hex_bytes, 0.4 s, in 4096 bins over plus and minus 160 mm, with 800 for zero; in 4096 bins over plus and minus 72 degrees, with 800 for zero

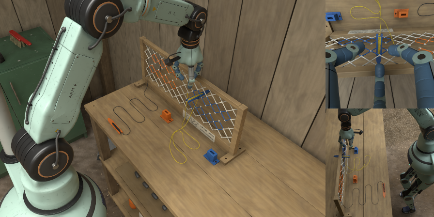R 86 648 867, 1 100 6, -9 -6 99, 41, tips 0 -36 147, 21 12 147, -21 12 146. Base. Camera 1742, -1 68 74, 100 1 0

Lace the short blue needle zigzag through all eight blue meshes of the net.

8A777BAEE78577ACF1B6B800800800800800800800800800800800800
